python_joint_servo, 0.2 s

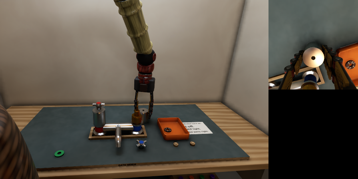R joints 19 62 25 52 0 41 164, 725 -239 62, 1 0 -100, -5 -100 0, 51. Torso joints 417. Base. Camera -3 -287 448, 93 12 -34, 14 -99 3
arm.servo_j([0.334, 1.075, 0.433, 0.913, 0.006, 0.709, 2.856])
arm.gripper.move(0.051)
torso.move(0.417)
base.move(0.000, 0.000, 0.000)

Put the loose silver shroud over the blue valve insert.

arm.servo_j([0.335, 1.006, 0.441, 0.958, 0.008, 0.724, 2.854])
arm.gripper.move(0.042)
